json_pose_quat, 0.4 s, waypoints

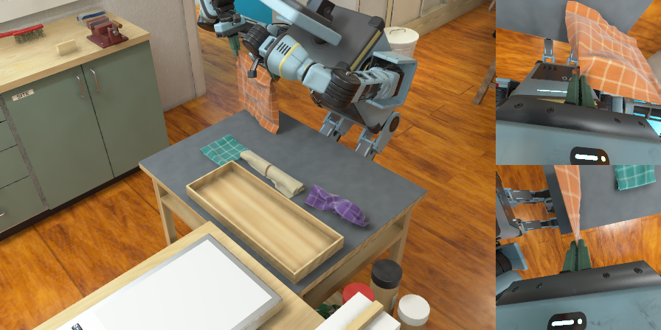R 368 -223 1098, -1 27 -96, 100 0 -1, 2. L 371 -16 1079, -49 -17 -85, 8 -99 15, 3. Base. Camera 1408 1125 1890, -48 -62 -62, -76 65 -6
{"right": {"position": [0.368, -0.223, 1.098], "rotation": [0.100, -0.701, -0.700, -0.095], "gripper": 0.002}, "left": {"position": [0.371, -0.016, 1.079], "rotation": [0.084, 0.962, 0.018, -0.259], "gripper": 0.003}, "base": [0.000, 0.000, 0.000]}

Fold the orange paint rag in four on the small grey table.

{"right": {"position": [0.387, -0.224, 1.083], "rotation": [0.091, -0.701, -0.701, -0.089], "gripper": 0.005}, "left": {"position": [0.388, -0.013, 1.065], "rotation": [0.081, 0.965, 0.016, -0.248], "gripper": 0.005}}
